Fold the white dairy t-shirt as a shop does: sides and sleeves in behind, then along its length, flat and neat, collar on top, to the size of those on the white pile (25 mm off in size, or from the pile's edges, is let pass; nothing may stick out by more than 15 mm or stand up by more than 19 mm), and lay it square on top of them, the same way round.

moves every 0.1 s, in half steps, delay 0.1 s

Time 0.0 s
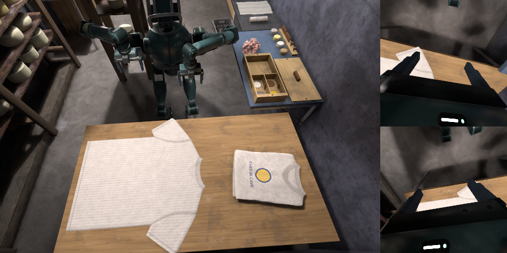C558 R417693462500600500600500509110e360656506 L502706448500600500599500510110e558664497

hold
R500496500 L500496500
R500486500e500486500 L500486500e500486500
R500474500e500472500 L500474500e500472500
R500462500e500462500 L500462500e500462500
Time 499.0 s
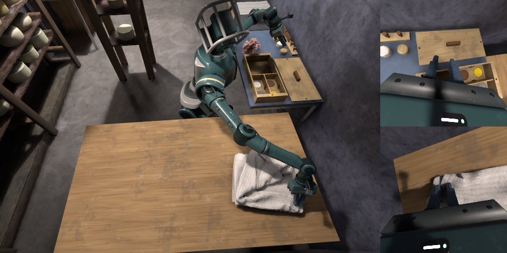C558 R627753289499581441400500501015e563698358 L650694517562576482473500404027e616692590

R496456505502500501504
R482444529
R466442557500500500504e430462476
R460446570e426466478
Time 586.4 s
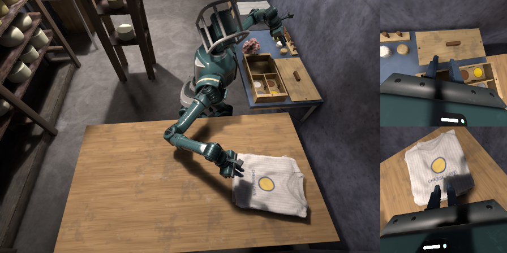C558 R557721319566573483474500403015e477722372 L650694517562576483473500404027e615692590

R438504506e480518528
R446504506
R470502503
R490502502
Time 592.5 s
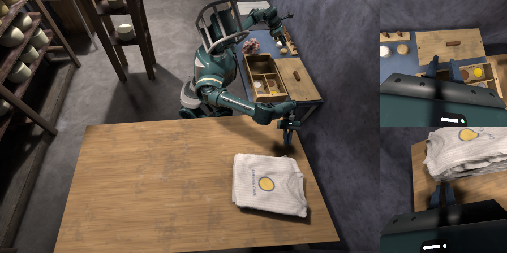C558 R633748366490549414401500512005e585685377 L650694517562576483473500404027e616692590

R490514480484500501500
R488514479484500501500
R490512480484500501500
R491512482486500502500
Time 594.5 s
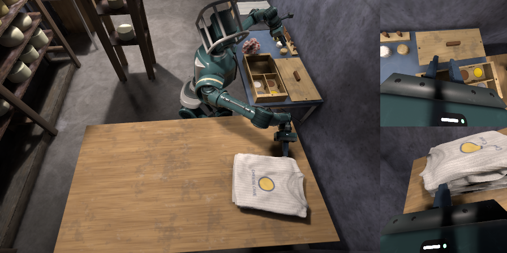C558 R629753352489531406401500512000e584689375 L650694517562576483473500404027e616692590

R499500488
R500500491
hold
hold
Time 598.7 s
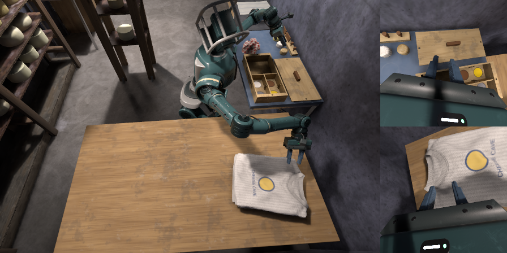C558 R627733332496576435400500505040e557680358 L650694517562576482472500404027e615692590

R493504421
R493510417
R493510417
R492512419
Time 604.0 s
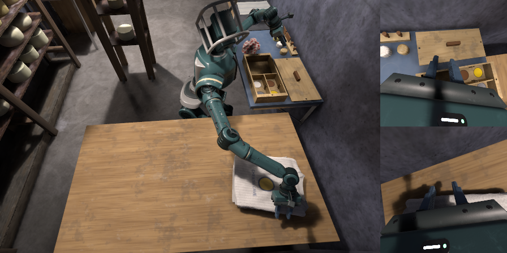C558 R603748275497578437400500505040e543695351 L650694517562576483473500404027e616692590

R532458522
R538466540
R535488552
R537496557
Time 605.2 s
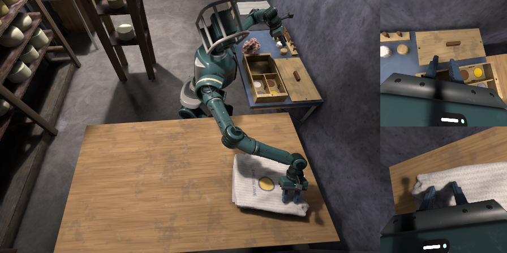C558 R615748292497578437400500505040e548693352 L650694517562576483473500404027e616692590

R498500499
hold
R500504500e504492502
R502510501e504496502
R502512501
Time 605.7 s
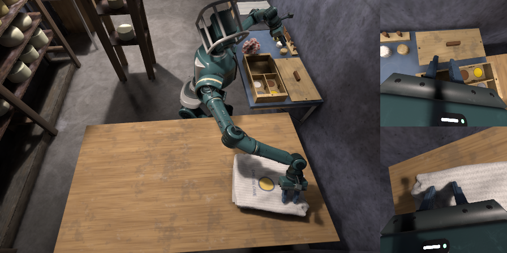C558 R615749292497578437400500505040e548693353 L650694517562576483473500404027e616692590

R500514500
R500512500
R499510502
hold
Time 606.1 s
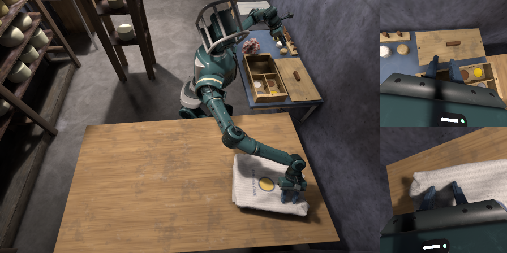C558 R615751292497578437400500505040e549693353 L650694517562576483473500404027e615692590

R500504500
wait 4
R500502500
R499504502
R500504504
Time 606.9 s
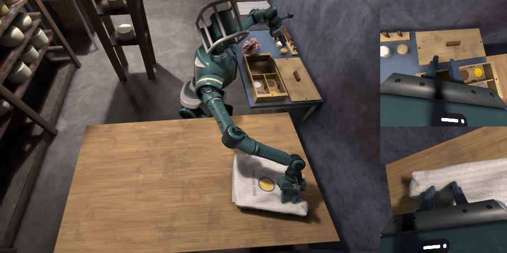C558 R615752292497578437400500505040e549694353 L650694517562576483473500404027e615692590

R499502506
R501502507
R501502507
R501502507
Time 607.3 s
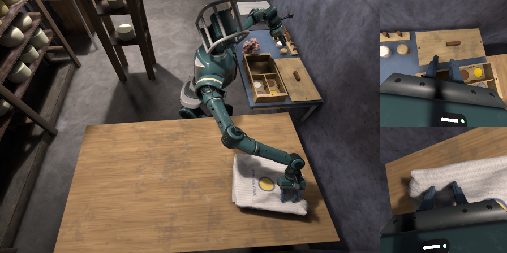C558 R615752293497577437400500505040e548694352 L650694517562576483473500404027e615692590

R499500506
R499500506
R501502507
hold
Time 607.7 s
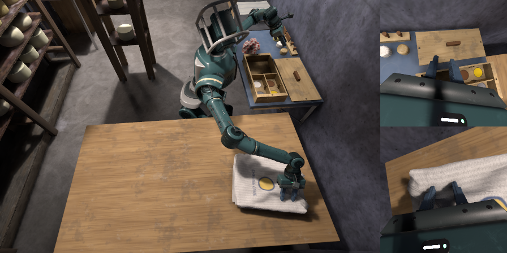C558 R615752295497577437400500505040e548694352 L650694517562576483473500404027e615692590

hold
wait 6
R499488502
R499472506
R499446522
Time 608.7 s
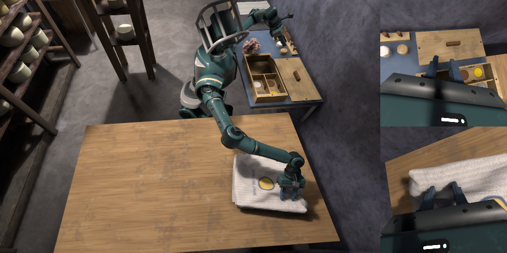C558 R615751295497578437400500504040e548693352 L650694517562576483473500404027e615692590

R498432541
R498452561506500501500
R499484572513500500500
R499500577515502501500e491492500
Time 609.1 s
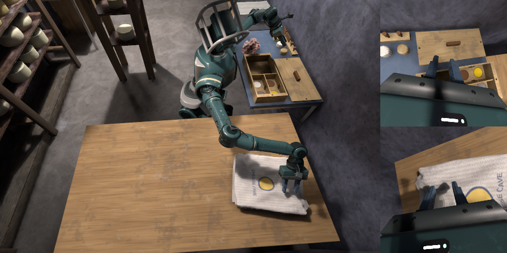C558 R615740304497579438400500504040e544690352 L650694517562576483473500404027e615692590

R498504579515502501500e493490501
R500502580515500501500e493492501
R498502579516500499500e496496500
R498502579516500499500e496496500
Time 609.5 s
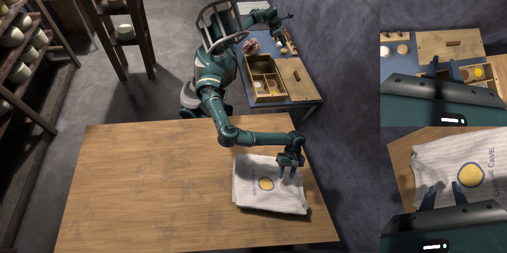C558 R615740321497585448400500505040e542688352 L650694517562576483473500404027e616692590

R498506574515500501500
R500518551
R501532527
R499538515
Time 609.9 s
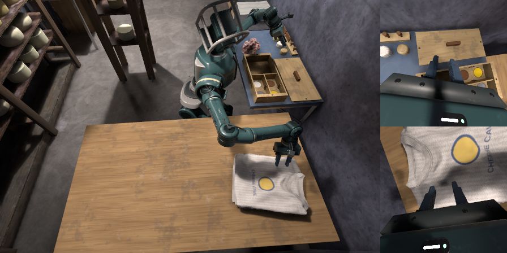C558 R615742336498590456400500505040e542688352 L650694517562576483473500404027e616692590

R499534511
R499522506
hold
R500500500
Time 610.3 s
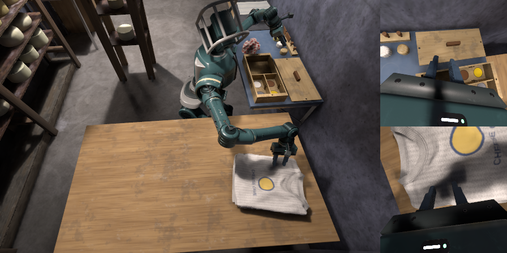C558 R615749338498590456400500505040e543690352 L650694517562576483473500404027e616692590

hold
R500500500
R500508500
R500516500
R500518500
R500518500
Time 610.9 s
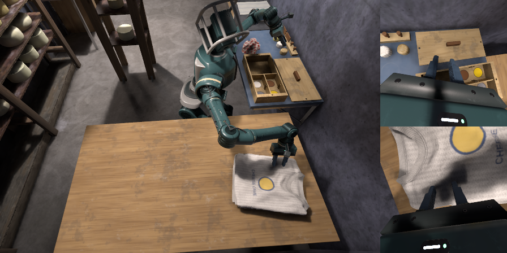C558 R615750338498590456400500505040e543690352 L650694517562576483473500404027e616692590

R500512504
R499504506
R498500508
R498500508
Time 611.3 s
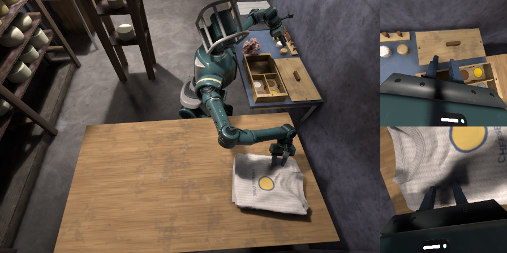C558 R615753339498590456400500505040e544691352 L650694517562576483473500404027e616692590

R498502508
R498502508
R498500510
R498500508
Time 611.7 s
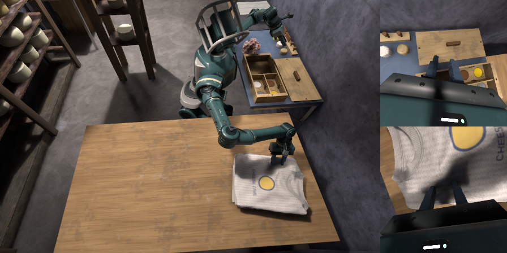C558 R614753341498590456400500505040e543691352 L650694517562576483473500404027e616692590

R497500505
R499502502
hold
hold
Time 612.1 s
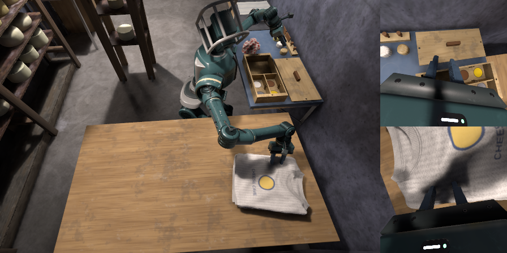C558 R614753342498590456400500505040e543691352 L650694517562576483473500404027e616692590

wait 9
R500486500
R500472500502500501490
R499462497
R498456495501500498490
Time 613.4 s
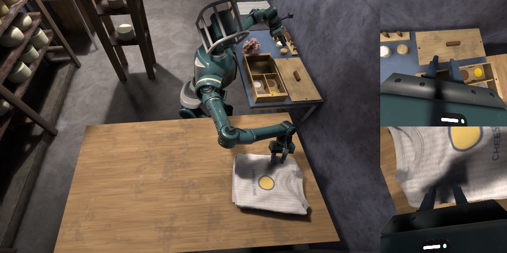C558 R614750342498590456400499505036e543690352 L650694517562576483473500404027e616692590

R499454493500500500485e495484502
R499458493e496482503
R500474496
hold
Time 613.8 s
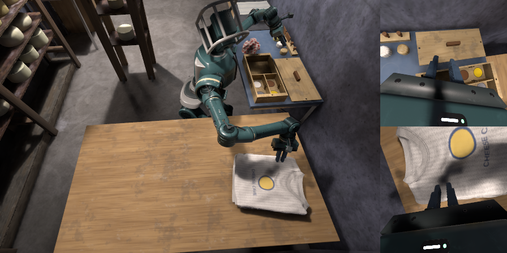C558 R614740341498590457400500504015e542687352 L650694517562576483473500404027e616692590

hold
hold
R497496496498492499500
R495492491497484496500
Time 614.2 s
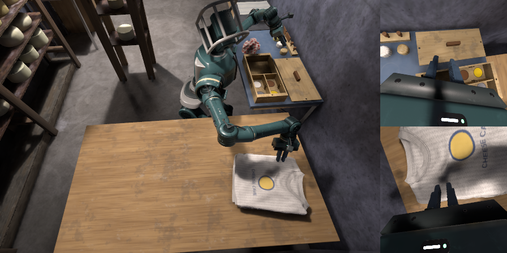C558 R614739340498590456400499504015e542687352 L650694517562576483473500404027e616692590

R493488486495480496500
R493488486495478496500
R492488485495476497500
R492486483495474497500
